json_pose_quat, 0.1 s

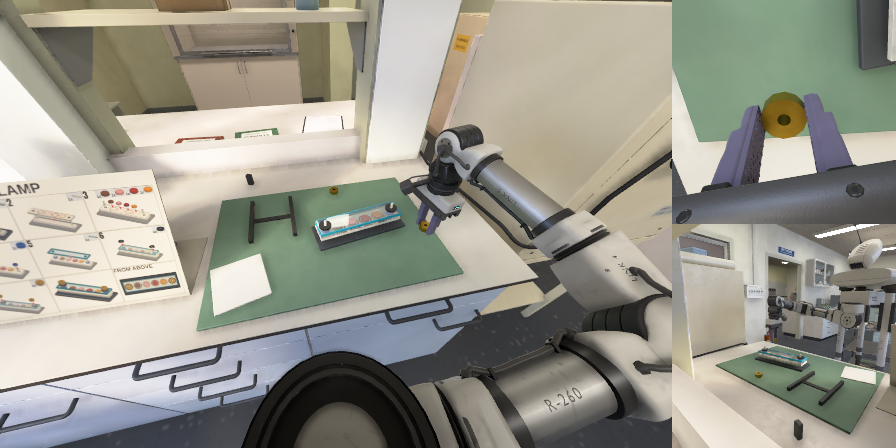R 675 -214 93, 0 0 -100, 91 41 0, 31. Base. Head 3 46. Camera 251 4 519, 70 3 -71, 5 -100 0
{"arm": {"position": [0.675, -0.214, 0.093], "rotation": [0.000, -0.542, -0.840, 0.002], "gripper": 0.031}, "base": [0.000, 0.000, 0.000], "head": [0.047, 0.795]}

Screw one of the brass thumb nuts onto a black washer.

{"arm": {"position": [0.707, -0.192, 0.111], "rotation": [0.001, -0.335, -0.942, 0.002], "gripper": 0.021}, "head": [0.050, 0.795]}
